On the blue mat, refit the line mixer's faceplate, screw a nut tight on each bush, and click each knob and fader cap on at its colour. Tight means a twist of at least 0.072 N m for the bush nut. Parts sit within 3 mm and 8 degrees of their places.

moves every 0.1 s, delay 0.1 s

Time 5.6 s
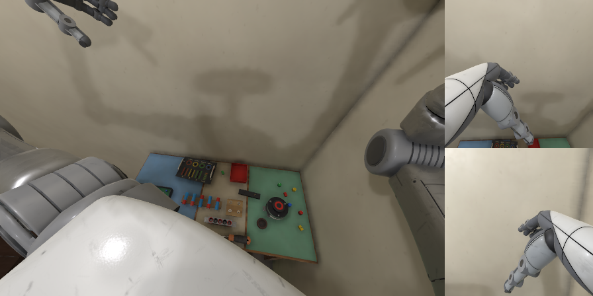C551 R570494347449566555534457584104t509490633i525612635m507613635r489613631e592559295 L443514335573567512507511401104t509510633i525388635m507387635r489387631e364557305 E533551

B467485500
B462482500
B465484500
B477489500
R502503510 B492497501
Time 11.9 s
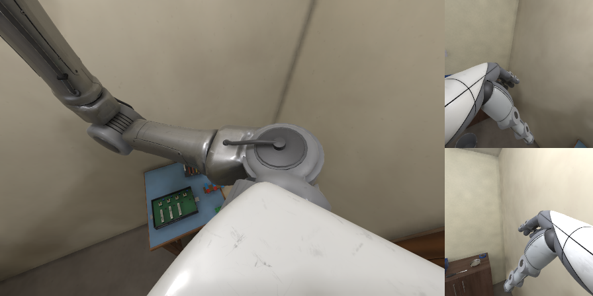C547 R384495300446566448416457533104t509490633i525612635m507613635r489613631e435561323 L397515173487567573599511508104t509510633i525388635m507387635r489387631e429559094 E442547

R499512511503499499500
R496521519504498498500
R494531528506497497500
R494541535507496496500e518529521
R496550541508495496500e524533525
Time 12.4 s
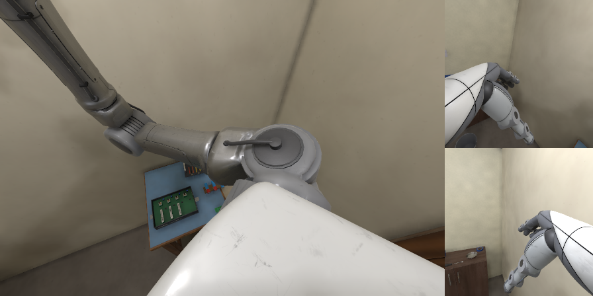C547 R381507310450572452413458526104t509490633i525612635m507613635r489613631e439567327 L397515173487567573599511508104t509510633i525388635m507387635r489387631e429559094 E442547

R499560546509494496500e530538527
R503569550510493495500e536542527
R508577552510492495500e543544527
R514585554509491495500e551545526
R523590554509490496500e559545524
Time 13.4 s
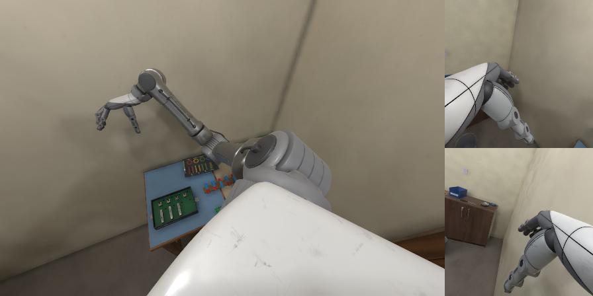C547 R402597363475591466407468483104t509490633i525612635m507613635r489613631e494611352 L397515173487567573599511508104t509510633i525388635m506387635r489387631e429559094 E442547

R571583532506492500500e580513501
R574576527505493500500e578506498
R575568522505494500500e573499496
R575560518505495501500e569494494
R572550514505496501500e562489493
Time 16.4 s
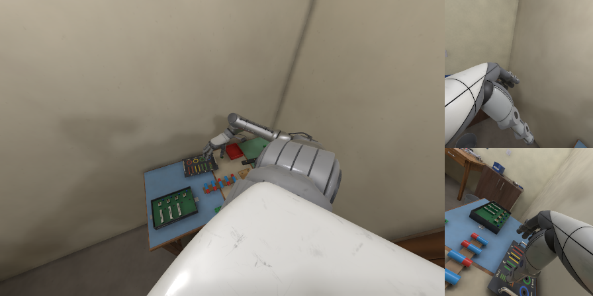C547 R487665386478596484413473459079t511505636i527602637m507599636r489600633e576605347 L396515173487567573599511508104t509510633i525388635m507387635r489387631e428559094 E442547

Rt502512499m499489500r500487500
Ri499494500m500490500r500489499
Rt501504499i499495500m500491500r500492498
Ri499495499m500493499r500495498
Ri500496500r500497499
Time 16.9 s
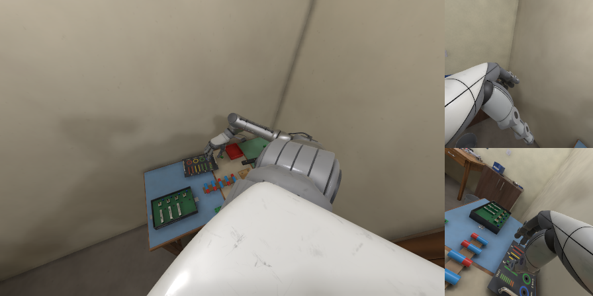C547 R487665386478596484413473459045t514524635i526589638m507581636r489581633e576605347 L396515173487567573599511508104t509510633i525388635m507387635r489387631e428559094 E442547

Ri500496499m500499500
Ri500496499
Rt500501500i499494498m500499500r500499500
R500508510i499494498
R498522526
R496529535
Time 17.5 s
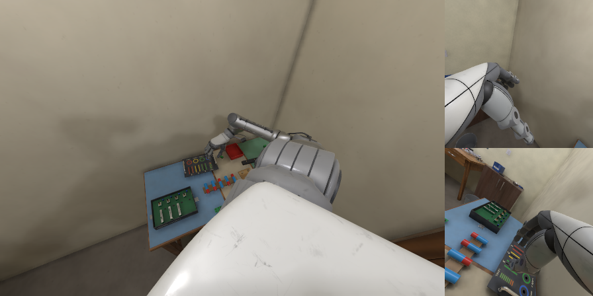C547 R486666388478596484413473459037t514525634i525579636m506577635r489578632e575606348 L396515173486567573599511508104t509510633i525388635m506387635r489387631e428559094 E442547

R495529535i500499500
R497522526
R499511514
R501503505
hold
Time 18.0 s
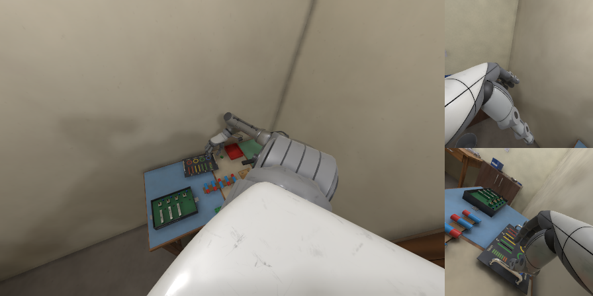C547 R485679402477596483413472459036t514525634i525577635m506577635r489578632e557609354 L396515173487567573599511508104t509510633i525388635m507387635r489387631e428559093 E442547

hold
hold
hold
hold
R500508500
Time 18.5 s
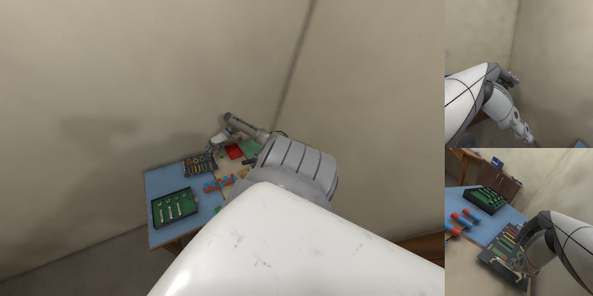C547 R485679403478596484413473459036t514525634i525577635m506577635r489578632e556609354 L396515173487567573599511508104t509510633i525388635m507387635r489387631e428559094 E442547

R499516501
R499520501
R500519500500501499500
R501519499
R501517499500500500500
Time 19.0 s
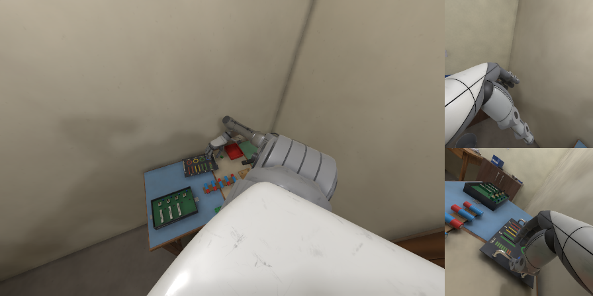C547 R484688404478596484413473459035t514525634i525577635m506577635r489578632e551612355 L396515173487567573599511508104t509510633i525388635m507387635r489387631e428559094 E442547

R501513499
R500508500
R500504500
hold
hold
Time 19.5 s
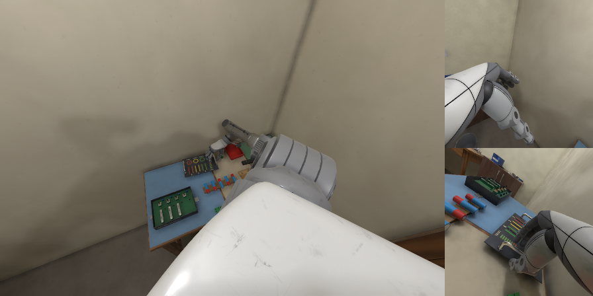C547 R484694404478596483413473459035t514525634i525577635m506577635r489578632e545614355 L396515173486567573599511508104t509510633i525388635m507387635r489387631e428559094 E442547

R501499499
Rt501507500i500493500m500493500r500492500
Rt502513501i501490499m500490498r499489497
Rt502512500i500487496m500488495r499488496
Rt501507500i499487496m500488495r500488496
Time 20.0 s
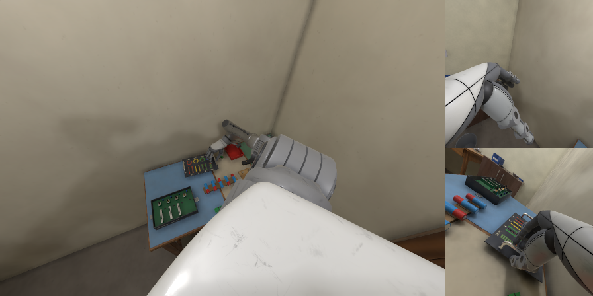C547 R484694404478596483413473459019t516534635i525569635m506569634r488568630e545614355 L396515173487567573599511508104t509510633i525388635m507387635r489387631e428559094 E442547

Ri498488495m499489494r500490496
Ri498488495m499489494r500490496
Ri498489494m499490494r500491496
Ri498489494m500491495r501492497
Rt500502499i498489493m500492495r501493498
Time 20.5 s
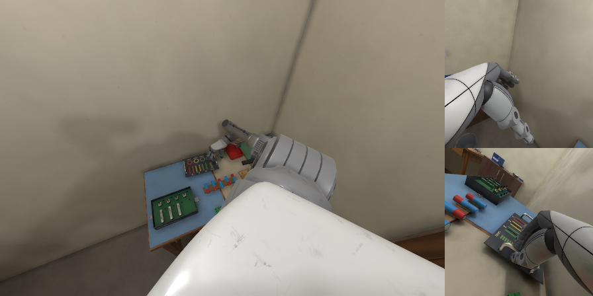C547 R484694404478596483413473459000t516537635i523551628m505551625r488552623e545614355 L396515173487567573599511508104t509510633i525388635m507387635r489387631e428559094 E442547

Rt501504499i499490493m500491494
Rt501508499m499491494r500498499
Rt502512498m499491493
Rt503515497m499491492
R501498500t503518496
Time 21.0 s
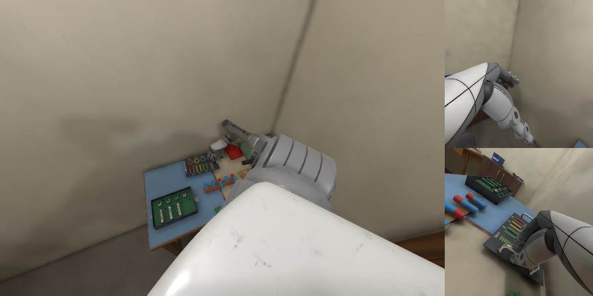C547 R484694404478596483413473459000t516535635i523549626m506548623r489547622e545614355 L396515173487567573599511508104t509510633i525388635m507387635r489387631e428559094 E442547

R500493500501500498500
R500487499501500496500
R501482497501500495500
R501477496502500493500
R501474495502500492500e521487503
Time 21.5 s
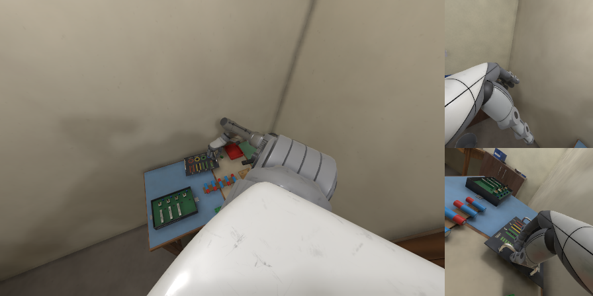C547 R485689403486598485411481459000t516536636i523550627m506548623r489547622e550612354 L396515173487567573599511508104t509510633i525388635m507387635r489387631e428559094 E442547

R501473494502499492500e519484505
R500475494502499492500
R500478494501500493500
R500485496500500496500
R501492498500500498500t501502499
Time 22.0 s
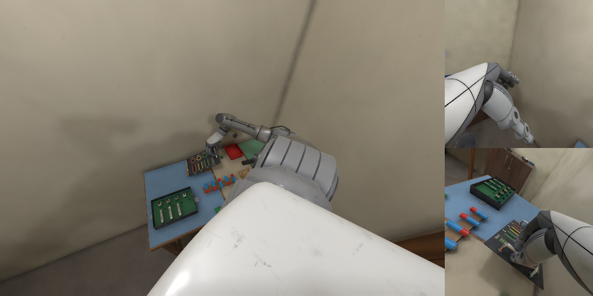C547 R485676401501599489409496458000t516536635i523550627m506548623r489547622e560605357 L396515173487567573599511508104t509510633i525388635m506387635r489387631e428559094 E442547

Rt501504498
Rt501507496
Rt502511495m499493494
Rt503516495m499495496
R501499499500500501500t504519495m500496496
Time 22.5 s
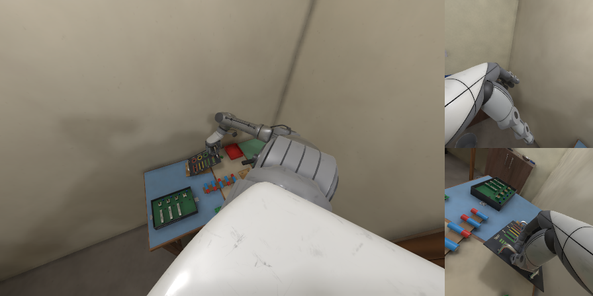C547 R485676401503599489409498458000t516535633i523548625m505546622r489547622e560604357 L396515173487567573599511508104t509510633i525388635m507387635r489387631e428559094 E442547

R501502499500500502500
R501506499499500504500
R501509499498500506500
R501512499498500507500
R502513499499500507500
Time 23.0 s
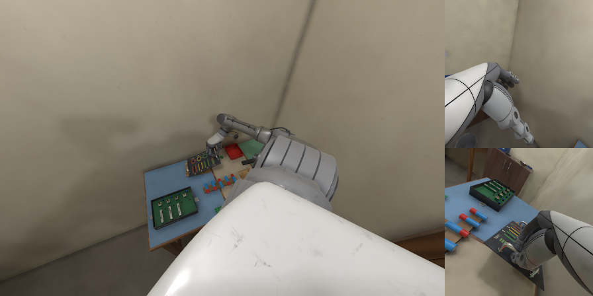C547 R485679400496599487410490458000t516537633i523549626m505547622r489547622e560606356 L396515173487567573599511508104t509510633i525388635m507387635r489387631e428559094 E442547

R501513498498500508500
R501514498498500508500
R500514499498500508500t500502502m500495496
R500513499498500507500t501505501
R500513498499500506500t501508500m500496497
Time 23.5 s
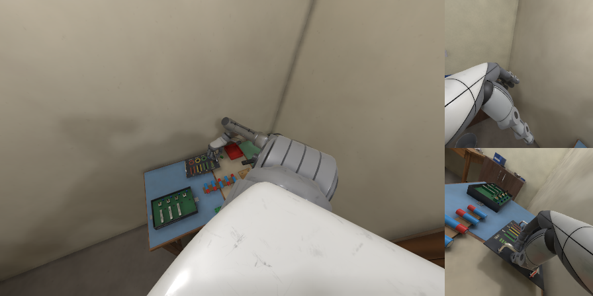C547 R484687400481597483412475459000t516536635i523549626m505547622r489547622e555612353 L396515173486567573599511508104t509510633i525388635m507387635r489387631e428559094 E442547

R500512499499500506500t501506499
R500510499499500505500
R500508499499500504500t501506499
R501506499500500503500
R501503499500500502500
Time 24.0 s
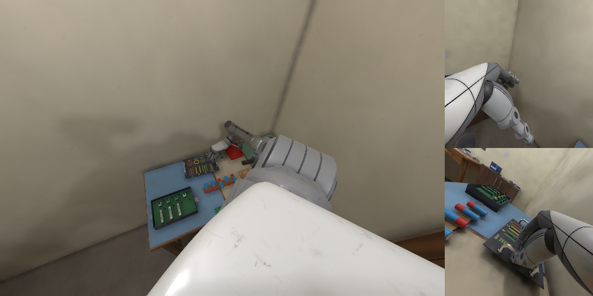C547 R484693399471593480415465460000t516536635i523549626m505548623r489547622e548615353 L396515173486567573599511508104t509510633i525388635m507387635r489387631e428559094 E442547

R502502499
hold
hold
hold
R501500500500499500500t501503499i499496497m500498498
Rt500501500i500499500m500499500
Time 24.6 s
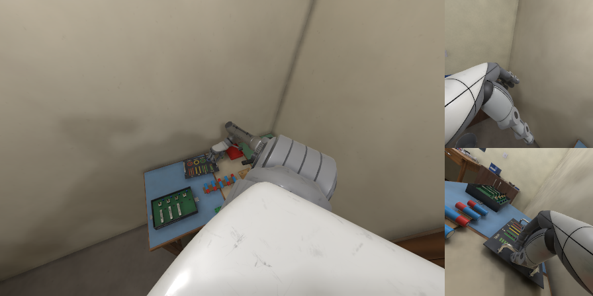C547 R484694399469593480416464460000t516536635i523549626m505548623r489547622e547615353 L396515173487567573599511508104t509510633i525388635m507387635r489387631e428559094 E442547

Rt500499500i500501500m500501500r500501500
hold
Rt500499500m500501500r500502500
Rt500498500i500501500m500501500
Rt499494500i501505501m500505501r500506502
Rt498488499i502519506m500516507r500516506
Rt498485499i502523507m501521509r500522508
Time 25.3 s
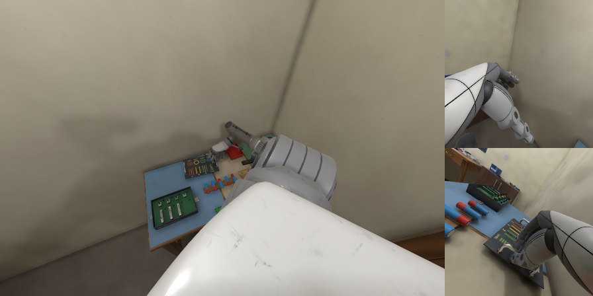C547 R484694399469593479416463459002t516534635i523553627m505552624r489550622e546615353 L396515173486567573599511508104t509510633i525388635m507387635r489387631e428559094 E442547

Rt498487499i501518506m501518508r500518506
Rt499492499m501510504r500512503
Rt500498500m500505502
Rt500503500r500503501
R501498501500501497500t501505501m500502501r500502501
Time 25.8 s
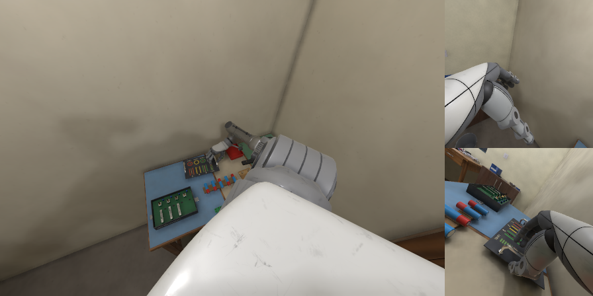C547 R484694399470593479416464459041t513519633i525577635m506575634r489575630e546615353 L396515173487567573599511508104t509510633i525388635m507387635r489387631e428559094 E442547

R502497502500501495500t501505501
R505498504500500494500
R506500506499500493500
R504502504
R502504501
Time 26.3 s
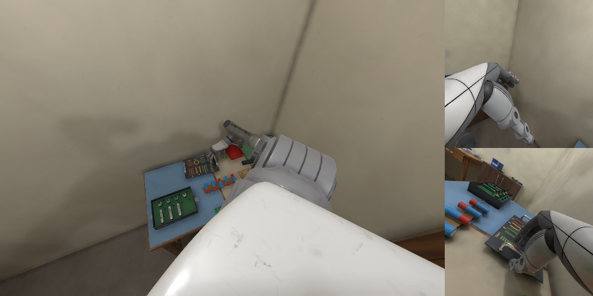C547 R486694401478595479413471460036t514525634i525577635m506577635r489577631e546613355 L396515173486567573599511508104t509510633i525388635m507387635r489387631e428559094 E442547

R501504499
R500502499
R500501499
hold
hold
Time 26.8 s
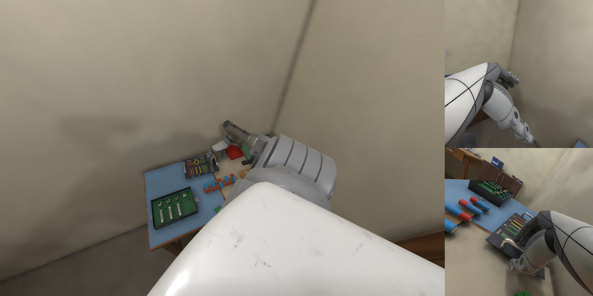C547 R486696402479595479413472460036t514525634i525577635m506577635r489577631e544614355 L396515173486567573599511508104t509510633i525388635m507387635r489387631e428559094 E442547

Rt501506500i500494500m500494500r500494500
Rt502514500i502493500m500491499r499490498
Ri500487497m500488495r499488496
Ri499488496m500488495r500488496
Rt501506499i498488496m500488494r500489496
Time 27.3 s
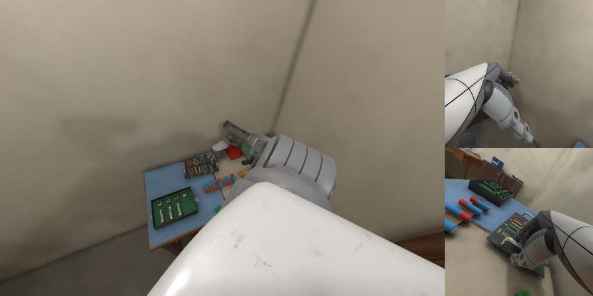C547 R486696402479595479413472460013t516536635i526566634m506565632r488565628e544614355 L396515173487567573599511508104t509510633i525388635m507387635r489387631e428559094 E442547

Rt501507499i498488495m499489494r500490496
Rt501507498i498489494m499490493r500491496
Ri498489494m499490493r501491497
Rt501504498i498489494m500490493r501492497
Ri498489494m501490493r500491496
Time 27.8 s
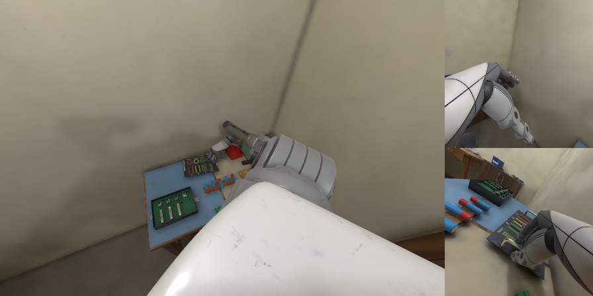C547 R486696401479596479412472460000t517539634i524554629m504552625r489551624e544614355 L396515173487567573599511508104t509510633i525388635m507387635r489387631e428559094 E442547

Rt501504498i498489493m502491492r500491494
Rt501505499i498489493m501491492r500492494
hold
hold
hold
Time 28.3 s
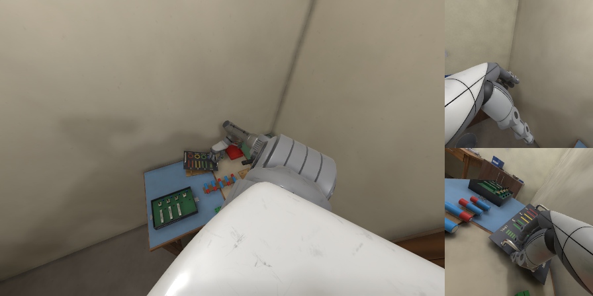C547 R486696401480596479412472460000t516537634i523548626m505546622r489542619e544614355 L396515173487567573599511508104t509510633i525388635m507387635r489387631e428559094 E442547

hold
hold
R500492500501500499500
R500486500501500496500
R500481499501500494500
R500477498502500493500
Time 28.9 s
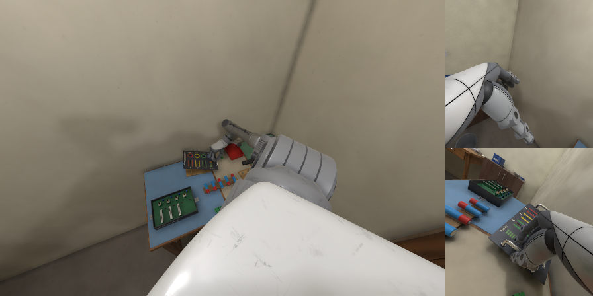C547 R486693402484597480411477460000t516537634i523548626m505546622r489542619e547613355 L396515173487567573599511508104t509510633i525388635m507387635r489387631e428559094 E442547

R500474498502500493500e521487504
R500473497501499493500
R500474497501499493500
R500478497502500493500
R500485498501500496500
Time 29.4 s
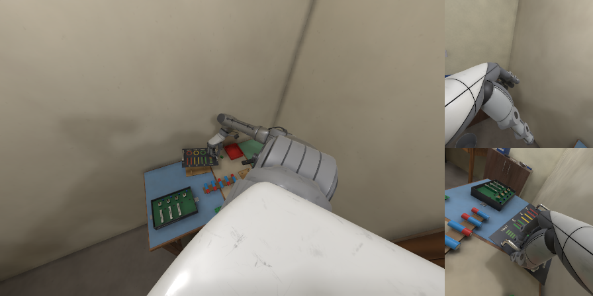C547 R486679401500599483409493459000t516537634i523548626m505546622r489542619e557606357 L396515173487567573599511508104t509510633i525388635m507387635r489387631e428559094 E442547

R500491499500500499500
R500496499
hold
hold
hold
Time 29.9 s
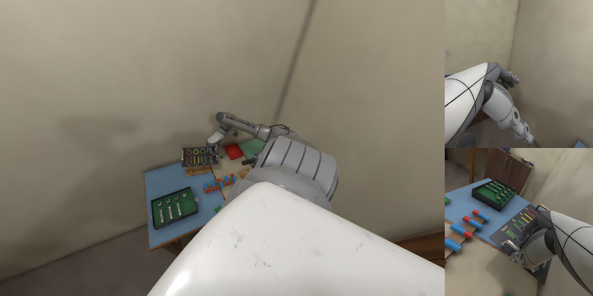C547 R487677401503599484409496459000t516537634i523548626m505546622r489542619e559604358 L396515173487567573599511508104t509510633i525388635m507387635r489387631e428559094 E442547

hold
hold
R501499499
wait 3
R493493484500498497500
R485488468501497494500
R482490462501496496500t500502500m500499499r500508504
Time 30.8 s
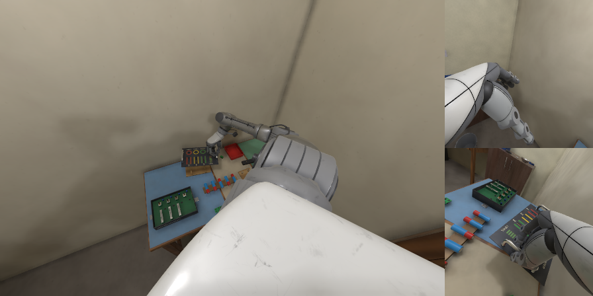C547 R485676398505599484409498458000t516537634i523548626m505545622r489542618e559604357 L396515173486567573599511508104t509510633i525388635m506387635r489387631e428559093 E442547

R483494461500496499500t500503500m500498498r500509505
R483497461499496500500t501504500m500497497r499510506
R483498461499496501500t501506500m499494495r499503502
R483499462500496501500t501507499m499491492r500498499
R483499462500496501500r500496498
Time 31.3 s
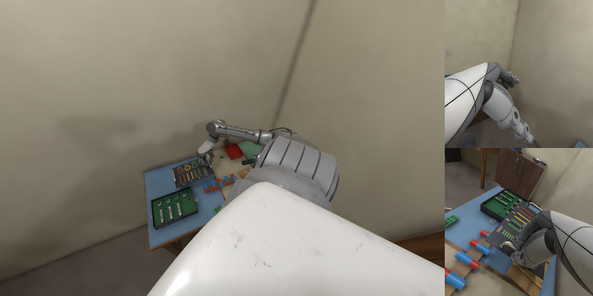C547 R476673377511598486413503451000t516537635i523548626m506548624r488552624e563606355 L396515173487567573599511508104t509510633i525388635m507387635r489387631e428559094 E442547

R484498461499496501500
R484498461499496501500
R483499461499496501500
R483499462499496502500
R483499462500496502500
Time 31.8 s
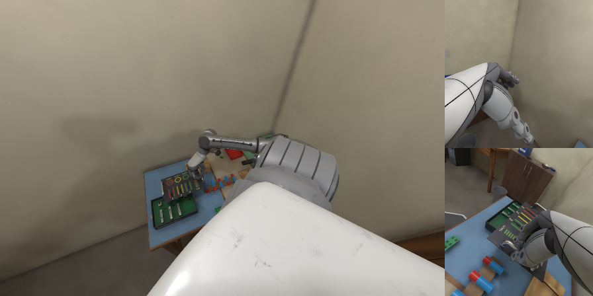C547 R467674356513598487417503444000t516537635i523548626m506547623r488548622e561611351 L396515173486567573599511508104t509510633i525388635m507387635r489387631e428559094 E442547

R483501462500496501500
R484505465499497501500
R487509469499497501500
R492512480
R497514492500499501500
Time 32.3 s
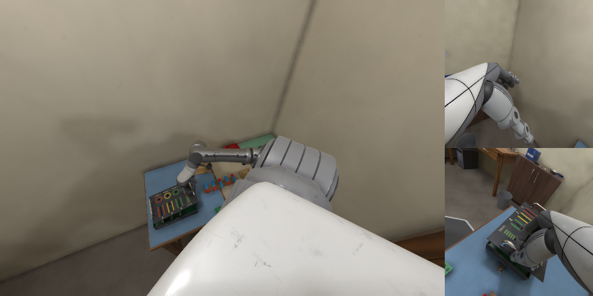C547 R458676337513598487421503439000t516537635i523548626m506547623r488548622e555618347 L396515173487567573599511508104t509510633i525388635m507387635r489387631e428559094 E442547

R500510498
R501504500
hold
hold
hold
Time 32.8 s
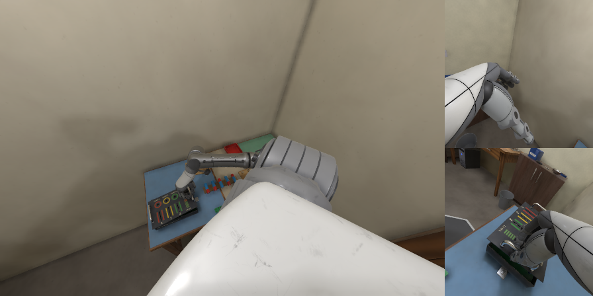C547 R457681334513598488422503438000t516537635i523548626m506547623r488548622e553620346 L396515173487567573599511508104t509510633i525388635m507387635r489387631e428559094 E442547

R502503499502505504500
R503507499504509507500
R503504500503506505500
hold
R501499500501500501500
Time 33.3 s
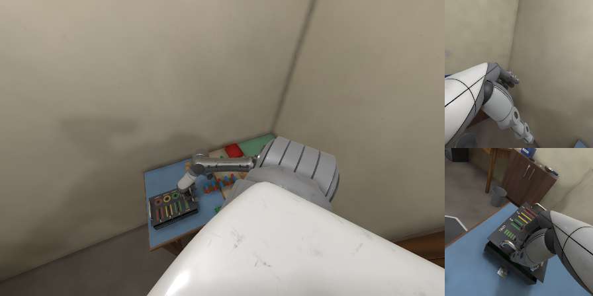C547 R457683335507599491417501445000t516537635i523548626m506547623r488548622e558622341 L396515173487567573599511508104t509510633i525388635m506387635r489387631e428559094 E442547

hold
hold
hold
hold
hold
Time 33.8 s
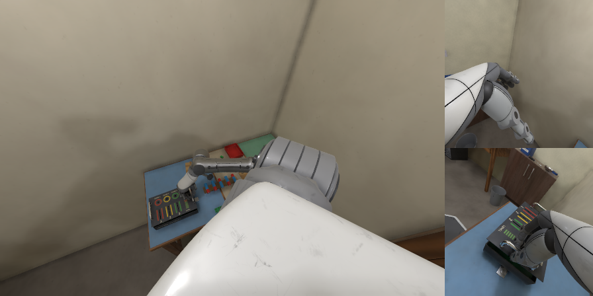C547 R457683334507599492417501445000t516537635i523548626m506547623r488548622e558622341 L396515173487567573599511508104t509510633i525388635m507387635r489387631e428559094 E442547

R501499501
R502499501
hold
R501499500
hold
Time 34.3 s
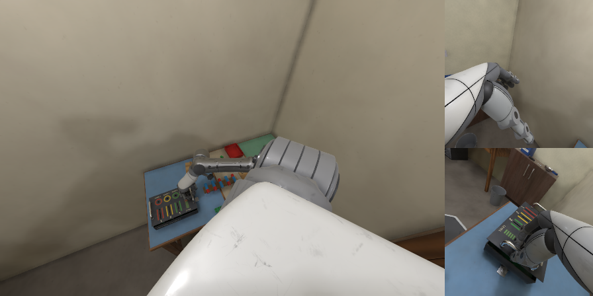C547 R457683335507599492417501445000t516537635i523548626m506547623r488548622e559622341 L396515173487567573599511508104t509510633i525388635m507387635r489387631e428559094 E442547

hold
hold
R500500500499501501500
R499501500
R500502500
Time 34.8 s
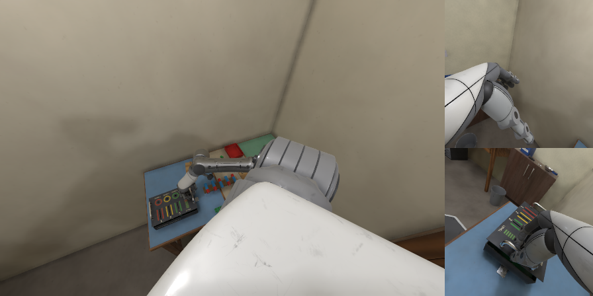C547 R457683335507599491416501445000t516537635i523548626m506547623r488548622e558622341 L396515173487567573599511508104t509510633i525388635m506387635r489387631e428559094 E442547

R501503500
R501504500
R501504500
R501504500
R502503500
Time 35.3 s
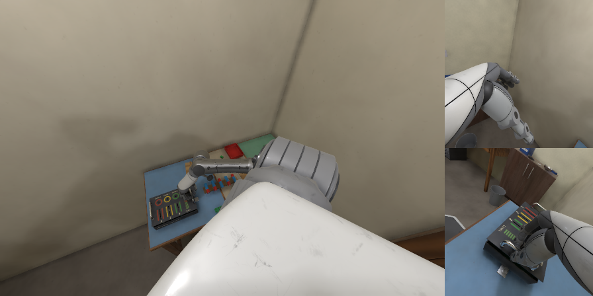C547 R457686335506599491416500446000t516537635i523548626m506547623r488548622e558623340 L396515173487567573599511508104t509510633i525388635m507387635r489387631e428559094 E442547

R502501500
R502500500
R501500500
R499500499
hold
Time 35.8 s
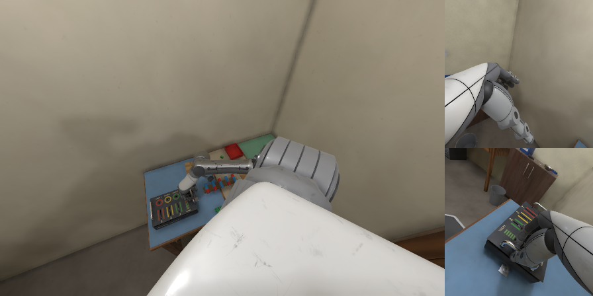C547 R457687335506599491416500446000t516537635i523548626m506547623r488548622e558623340 L396515173487567573599511508104t509510633i525388635m507387635r489387631e428559094 E442547

R500500499
hold
R502500500
R502501501
R502502501
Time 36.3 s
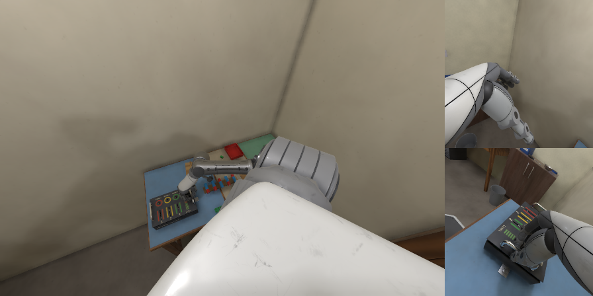C547 R457688335506599491416500446000t516537635i523548626m506547623r488548622e557624340 L396515173487567573599511508104t509510633i525388635m507387635r489387631e428559094 E442547

R501503500
R501504499
R501504500
R501504500
R501503500
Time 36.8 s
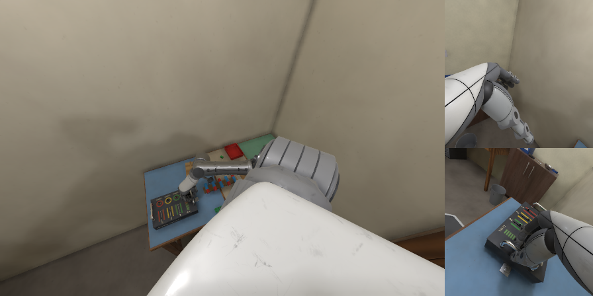C547 R457690335507599491416500446000t516537635i523548626m506547623r488548622e557624339 L396515173487567573599511508104t509510633i525388635m507387635r489387631e428559094 E442547

R501499500t500502498m500497496r500499499
Rm500496495
Rt501503498m500494494
Rt501505498m500493493
Rt501507499m500492492
